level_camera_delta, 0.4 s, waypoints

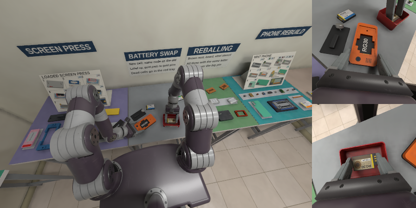R 114 710 356, -2 88 -48, -100 0 3, 70. L -126 715 306, 59 64 49, 63 0 -77, 77. Base. Camera 737, 0 81 58, 100 0 0

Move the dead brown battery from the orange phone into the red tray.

R500505501500500500515 L500501500500500500490 B500500500
